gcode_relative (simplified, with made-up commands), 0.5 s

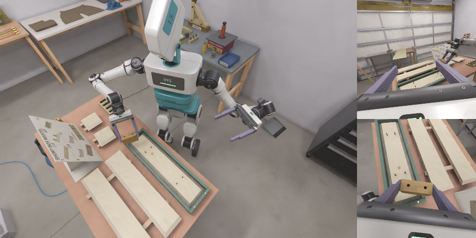R 455 -156 133, 43 38 -82, 66 -75 0, 95. L 352 373 341, 68 -73 -7, -73 -68 1, 128. Base. Camera 832 316 1015, -55 -21 -81, -32 95 -2

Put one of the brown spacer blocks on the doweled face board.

T1 G91 G1 X4.5 Y95.7 Z-16.7 A-0.1 B-0.5 C19.1 S84.7
